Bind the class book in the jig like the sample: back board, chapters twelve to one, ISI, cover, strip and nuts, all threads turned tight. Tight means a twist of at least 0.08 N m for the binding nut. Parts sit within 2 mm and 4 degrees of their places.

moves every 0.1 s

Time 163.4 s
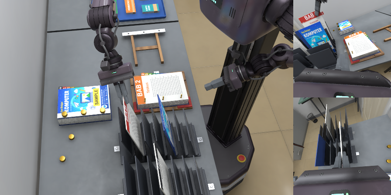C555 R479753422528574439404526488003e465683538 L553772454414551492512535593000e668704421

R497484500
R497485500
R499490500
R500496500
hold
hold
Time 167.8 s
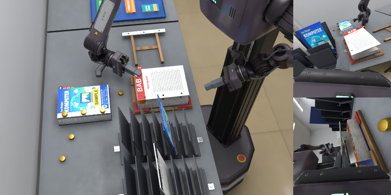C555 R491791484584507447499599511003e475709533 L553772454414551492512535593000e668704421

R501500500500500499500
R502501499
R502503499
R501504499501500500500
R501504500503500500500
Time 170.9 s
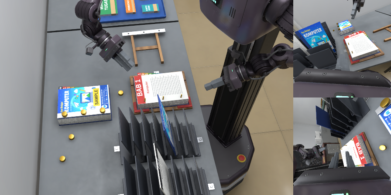C555 R482771477571547447449586508022e472686560 L553772454414551492512535593000e668704421

R511481475495498518500
R511481475495498518500
R511481475494498518500
R511481475495498518500
R511481474495498518500
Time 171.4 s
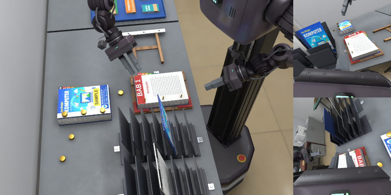C555 R488760462551565444420560497022e475681566 L553772454414551492512535593000e668704421

R511481474494498518500
R511481474495498518500
R511481469495498517500
R511482459495498516500
R512486452496498513500
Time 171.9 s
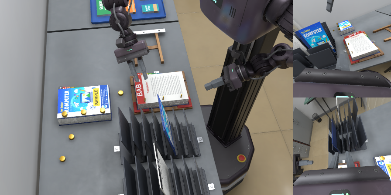C555 R494750443531573439406531489022e471681560 L553772454414551491512536593000e668704421

R511490448498499508500e482504451
R509495446499500504500
R508497445
R509499447
R509499447
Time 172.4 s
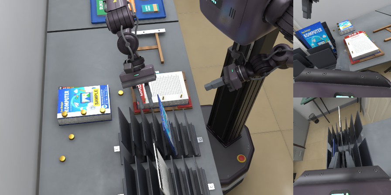C555 R498748413528574439404526488022e464684531 L553772454414551492512535593000e668704421

R508499447
R508499447
R508500447
R508500447
R508506455
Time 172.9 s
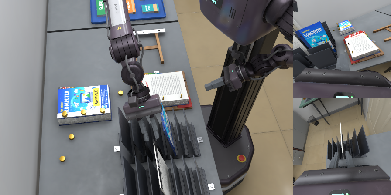C555 R502749383528574439404526488022e469686501 L553772454414551492512535593000e668704422

R509517469
R509523484
R506521496
R503514502
R501506503
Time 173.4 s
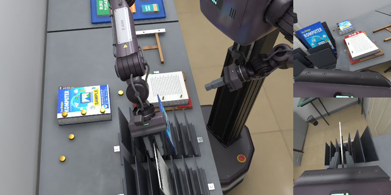C555 R506758376528574439404526488022e475690491 L553772454414551492512535593000e668704422

hold
hold
hold
hold
hold
R499498503
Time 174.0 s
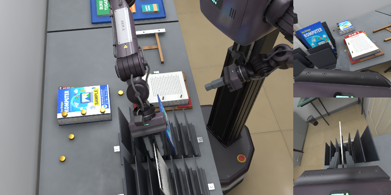C555 R506759376527574439404526489022e475691491 L553772453414551492512535593000e668704421

hold
hold
hold
R500500501500500500478
hold
R500499502
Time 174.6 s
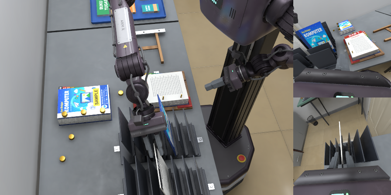C555 R505758376527574439404526489022e475690492 L553772453414551492512535593000e668704421

hold
hold
hold
R499496501
R498489501
